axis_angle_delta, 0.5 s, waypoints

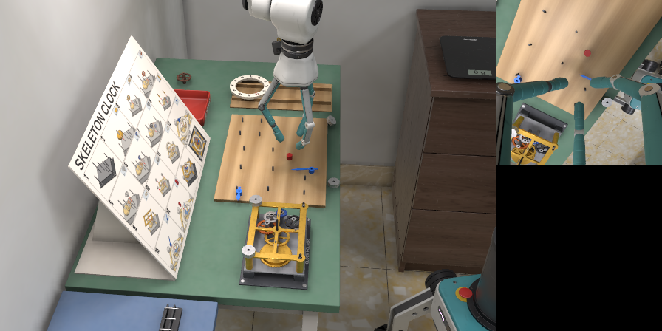R 530 -129 102, 1 0 -100, -97 24 -1, 36, tips 0 -25 199, 21 12 199, -21 12 199. Base. Camera 770 931 946, -10 -76 -65, -99 15 -2

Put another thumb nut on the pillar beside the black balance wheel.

position: -10.1 -13.8 1.3; rotation: -0.33 0.94 0.02 0.6; thumb: 0.0 0.0 0.0; index: 0.0 0.0 0.0; middle: 0.0 0.0 0.0
base: 0.0 0.0 0.0
